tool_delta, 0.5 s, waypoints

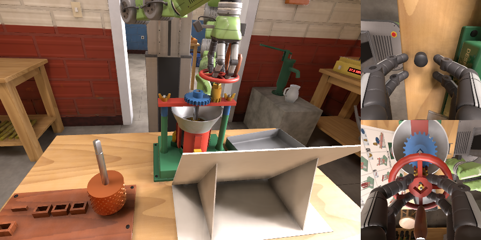R 124 149 547, 0 100 0, -13 0 99, 20, tips 19 -18 146, 18 18 145, -18 18 146, -18 -19 146. L 117 476 709, 0 100 0, 14 0 -99, 44, tips 18 30 147, 18 -31 146, -18 -32 146, -18 31 146. Base. Camera 490, 3 50 86, 100 -5 0

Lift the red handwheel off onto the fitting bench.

R542500502500500500485t499519492i500471486m500471486r500531485 L502501454500500500499t500500500i500501500m500503500r500498500 B500500500
